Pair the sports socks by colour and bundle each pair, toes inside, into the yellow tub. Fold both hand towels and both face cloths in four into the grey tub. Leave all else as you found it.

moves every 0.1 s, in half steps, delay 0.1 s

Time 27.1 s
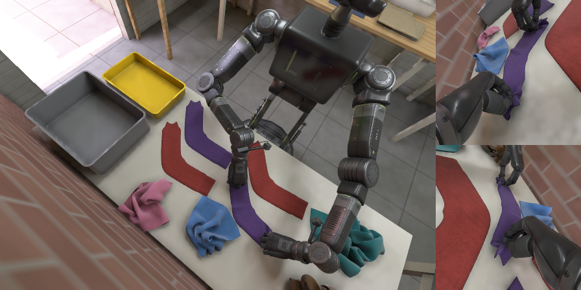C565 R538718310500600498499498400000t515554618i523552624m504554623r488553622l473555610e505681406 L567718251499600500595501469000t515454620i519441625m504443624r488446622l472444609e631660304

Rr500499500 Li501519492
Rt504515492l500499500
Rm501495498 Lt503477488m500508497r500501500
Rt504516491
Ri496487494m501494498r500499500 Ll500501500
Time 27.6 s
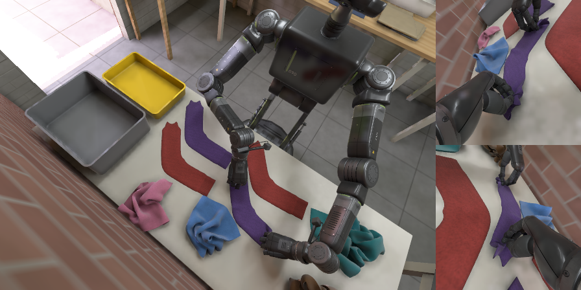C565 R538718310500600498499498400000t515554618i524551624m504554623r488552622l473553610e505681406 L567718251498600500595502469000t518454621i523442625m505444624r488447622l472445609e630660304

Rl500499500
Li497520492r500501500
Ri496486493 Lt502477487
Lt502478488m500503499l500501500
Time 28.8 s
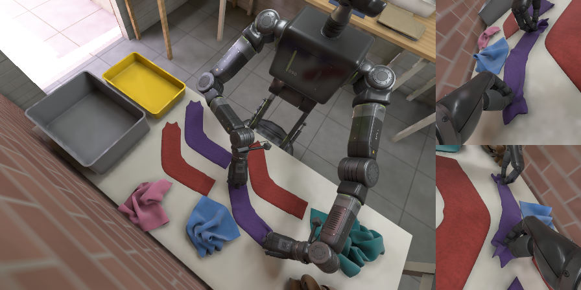C565 R538718310500600498499498400000t512553619i518553624m503555624r488551622l472552610e505681406 L567718251498600500595502469000t515452623i522446627m504451625r488453622l473451609e630660304

R501478504i501484493 L501480504t501494497i498511496m500503498
R502464506e489482493 L503466508t503478490i497520492m501508496
R503458508 L506458508t505467482i496526488m501511494
R507458509r500499500 L506456511t505468483m501511494
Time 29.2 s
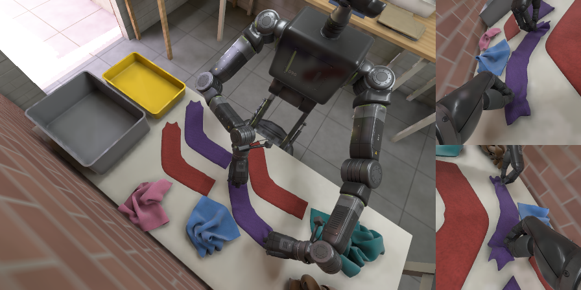C565 R539714310500600498499498400000t512553619i519552624m503555624r488551622l472552610e504680406 L567714251499600500595501469000t515450623i522446627m504452626r488453622l473451609e633660303

R506458511 L506454511e527488492
R503470508r500501500l500501500 L505468509t500506501i498503499m499498499r500496500l500498500e518488494
Rr500501500 Lt500508501i498502499l500496500
R500496503
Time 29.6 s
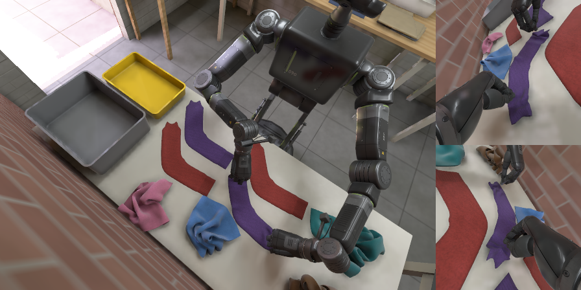C565 R540707312500600498499498400000t512553619i519552624m503555624r488550622l472553610e502677404 L568707253499600500595501469000t514451623i522446627m504452625r488451621l473450609e639659301

Rt506515492i501486494m501493498 Lt501499499i499508497m500500499
Rt505507496i502491497m501496499 Lt502487493i498514494m500503498
Rt503499499i502496499m501499500 Lt502490496i499512496m500502499
Rt501490502i502501501m501501501 Lt501498499i499507498m500500501
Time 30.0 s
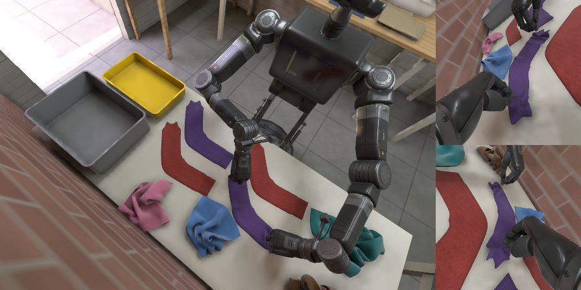C565 R540707312500600498499498400000t513553619i521552625m503554624r488551622l472553610e502677404 L568707253499600500595501469000t514451622i522447626m503451624r488449622l473447609e639659301

Rt500489503i501502502 Lt500504501i500504499m500498501
Rt500490503 Lt500505501i499503499
Rt499486504i500502501m499502502
Rt500493502i500498499m500497501 Lt500502500
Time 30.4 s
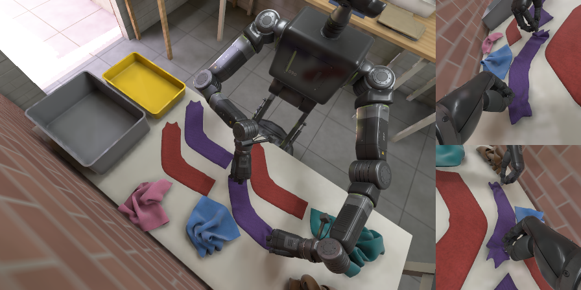C565 R540707312500600498499498400000t514542621i523555627m504555625r488551622l472553610e502677404 L568707253499600500595501469000t514453622i523447627m503452625r488449622l473447609e639659301

Rt500495502i499499500m500498501r500502500l500501500 Li500503499m499498501
R500498500t501498501i499504500m500503500r500507500l500505500 Lt499503500i500502499m499497501r500499500l500499500
R500498497t501500501m500504500r500505500 L499498506t499505501i501500500m499496501l500498500
R501498494t501497500i500507499m500507499r500507500l501506499 L498498507500502500500t499513502i500494501m500491502r500493500l500495500
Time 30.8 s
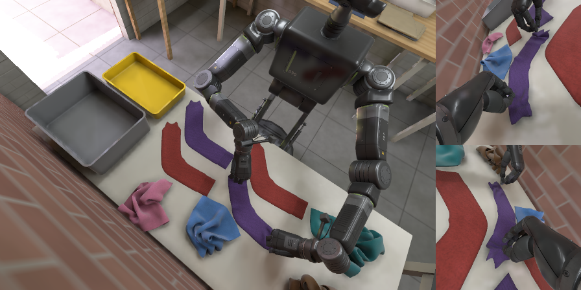C565 R540707311500600498499498400005t514536623i522555627m504555626r488555622l472556610e502677404 L568707253499600500595501469000t514454621i523447626m503451625r488449622l473447609e639659301

R499498493500498500500t501499500i500502499m500502499r500502500l500504500 Lt499513502i500492501m499493501r500495500l500494500
R498498494t501495500i500505499m500506499r500506500l500507500 L496496505t500510501i500493500m500493500r500493500l500494500
R499498496t501499501i499501500m500501500r500502500l500503500 Lt501505500i499495499m501495499r500495500l500495500
R501498494t500494501i499506500m500506500r500507500l500507500 L496498505500502500500t501504500i499496499m501494500r500494500l500494500
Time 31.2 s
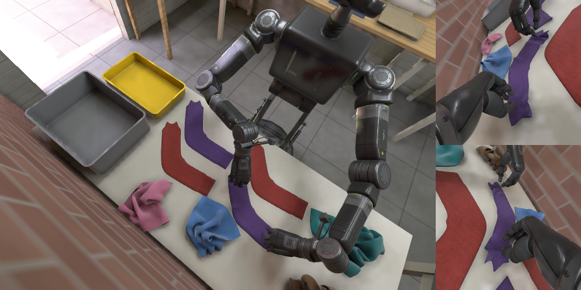C565 R539707310500600499500499400013t515533623i522561625m504561625r488561622l473563609e503676403 L567707253499600500595502468011t513467623i523440627m502442626r488442622l473440609e639659301

R501498494t500498501i500502500m500501500r500502500l500502500
R499500496500498500500t500494500i500506500m500506500r500506500l500506500 L499500506t500505501i499495500m500494500r500494500l500494500
R499500496t500498500i500502500m500502500r500502500l500501500 L499498506t501503501i499497500m500497500r500496500
R499500496t500495500i500505500m500505500r500505500l500505500 L498500507499502498500t501506501i499495500m501495500r500494500l500494500
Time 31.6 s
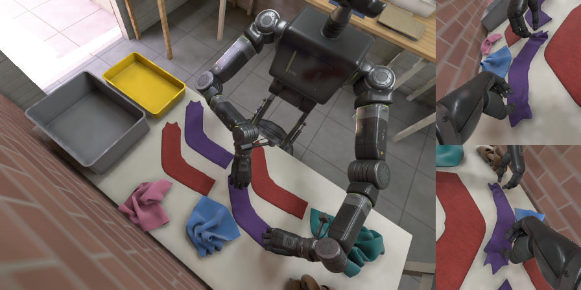C565 R539707308500600499501499400022t515528624i521566626m504565625r488566622l473568609e503676402 L567707254499600501594502467022t514471624i522435626m503435626r488435622l473433609e638659301

R499500496t500498500i500502500m500502500r500502500l500502500 Lt501502501i500498500m501497500r500497500l500497500
R499500496t500495500i500505500m501505500r500505500l500505500 L498500504t500504500i500496499m501496499r500496500l500496500
R500500497t500497500i500503500r500503500l500502500 L498500504m500497500r500497500
R500500497t500495500i500505500m500505500r500505500l500505500 Lt500504500i500496500m500496500r500496500l500496500
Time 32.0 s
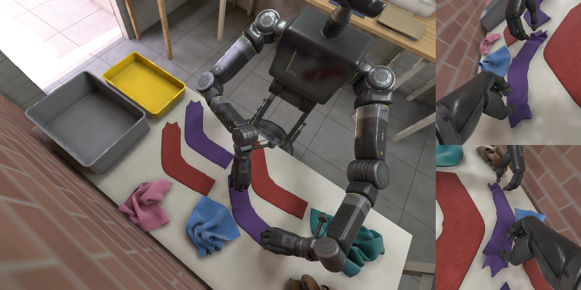C565 R539708307500600499501499400031t515524624i521570626m504570625r488570622l472572609e504676401 L567708254499600500594501466030t515476625i521431625m504431625r488430622l473428609e638659302

R500500497500498500500t500497500i500503500r500503500l500502500 L498500507500502500500i500496500m500496500r500496500
R499500498t500495500i500504500m500504500r500504500l500505500 Lt500505500i500495500m500495500r500495500l500495500
R498500497t500497500i500503500m500503500r500503500 L499500506m500496500
R498502497t500495500i500504500m500504500r500504500l500505500 L498500504t500504500i500497500m500497500r500497500l500496500
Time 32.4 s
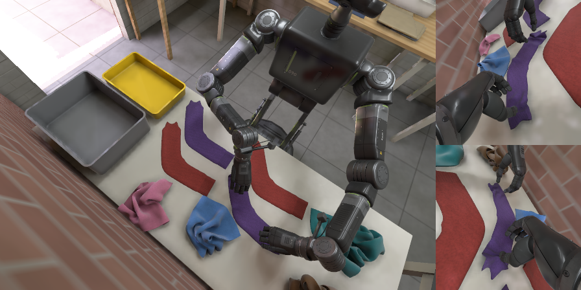C565 R539708306500600499502499400040t514519624i521575626m504575625r488575622l472577609e505676400 L566708254499600500594501465040t515480625i521425625m504425625r488425622l473423609e637659302

R500502497t501497500i500503500m500504500r500504500l500505500 L498502504i500497500m500497500r500497500l500495500
R500502500t501495500i500504500m500504500r500504500l500504500 Lt500505500i500496500m500496500r500496500l500495500
R500502500t500497500i500504500m500504500r500504500l501503500 L501502504500502500500i500496500m500495500r500496500l500494500
R499502498t500495500i500505500m500504500r500504500l500503500 L499502506t500505500i500496500r500496500l500497500
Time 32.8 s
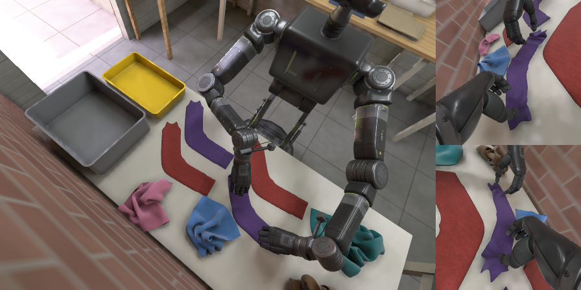C565 R539709305500600499502499400050t515515624i521579626m504580625r488580622l472582609e505676400 L566709254499600500594501465049t514485625i521421625m504421625r488421622l472417609e637659302

R499502498t500496500m500504500r500504500l500506500 L499502506m500497500r500497500l500495500
R500502500t500495500i500504500m500504500r500504500l500504500 L500502503t501505500i500496500m500496500r500496500l500498500
R500502500t500496500i500502500m500504500l500504499 L500502503m500496500l501498500
R500502500500498500500t500495500i500505500m500504500r500504500 Lt500505500i500495500m500496500r500495500l500498500
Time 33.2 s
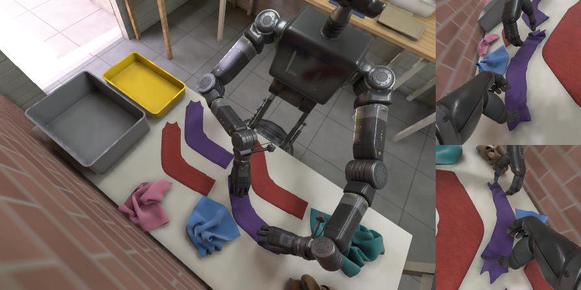C565 R539710304500600499502499400060t515510624i521584626m504585625r488585622l472588609e506676399 L566710255499600500594501465058t515490625i521417625m504416625r488416622l472413609e636660302

R500502500t500495500m500504500l500504499 L501502504t500505500m500497500r500497500l500495499
R501502502t500495500i500505500m500504500r500505500l500503499 L501502504t500505500i500495500m500496500r500495500
R501504502t500495500i500505500m500503500r500503500l500503499 L500504503t500505500i500495500m500496500r500497500
R500504503t500495500i500505500m500505500r500506500l500503499 L500502503t500505500i500495500m500494500r500494500l500497499
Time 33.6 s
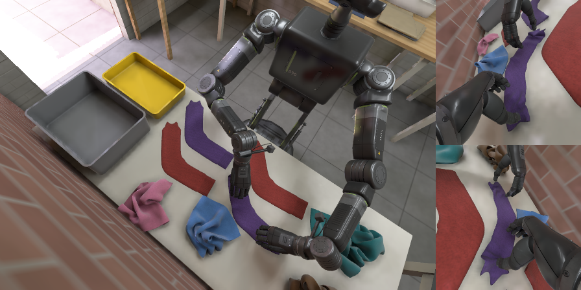C565 R539711304500600499502499400071t515504624i521589626m504589625r488590622l472592608e506676399 L566711255499600500594501465069t515495625i521411625m504412625r488411622l472408608e636660302

R498504501t500491500i500509500m500509500r500510500l500507497 L500502503t500509500i500491500m500490500r500490500l500493497
R498504501m500508500l500507497 L500504503t500508500i500492500
R500506503 L500506503
R501508504 L501508504l500498499
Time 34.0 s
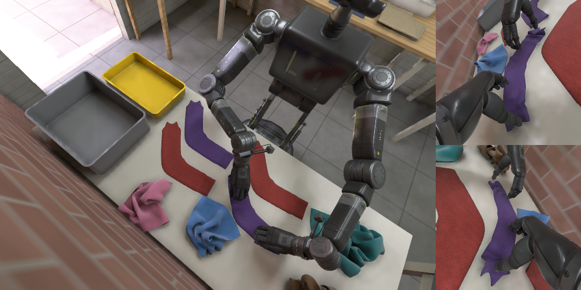C565 R539712303500600499502499400089t515495624i521599626m504598625r487599622l473597606e506677399 L566712255499600501594501465089t515505625i521401625m504402625r487401622l472402606e636661302

R500510503 L500508503
R500512503 L500510503
R500514503 L500512503
R500516503 L500516503
